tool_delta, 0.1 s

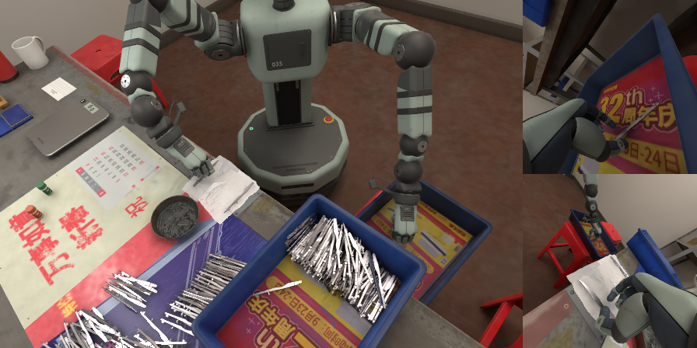R -227 635 495, 1 100 0, 81 0 -59, 4, tips 14 28 91, 15 51 91, 6 37 62, -9 34 55. L 276 866 387, -2 99 -15, 12 16 98, 12, tips 13 -21 104, 13 -55 105, 5 -37 62, -9 -34 56. Camera 1348, -9 80 60, 99 12 0

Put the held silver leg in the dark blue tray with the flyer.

R500500506t500500500i500500500m500500500r500500500 L500495472500500500499t500498500i500501500m500500501r500500500
